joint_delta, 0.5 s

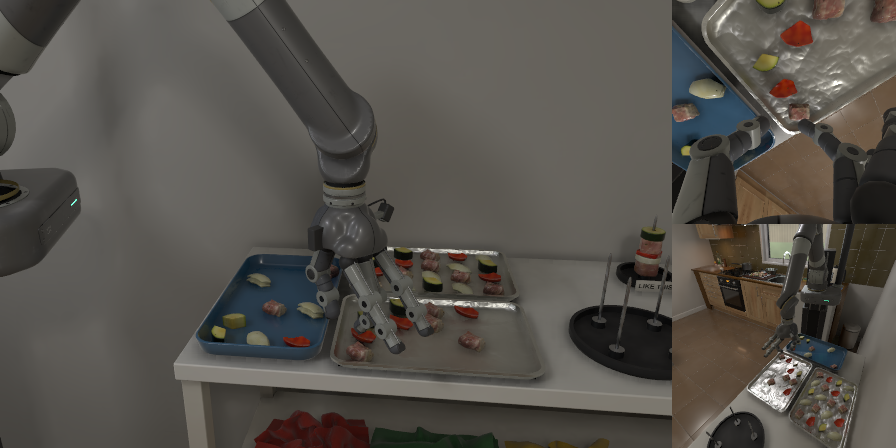R joints 10 37 1 107 -12 41 37, 582 -87 69, 1 -1 -100, 57 -82 2, 38, tips 0 -32 176, 30 124 157, 0 29 178, -30 125 157. Torso joints 849. Base. Camera 455 -827 491, 14 93 -35, 99 -15 -1

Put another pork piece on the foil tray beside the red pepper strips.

R384417510666507405594500t500501500i500500500m500499500r500499500 B500500500
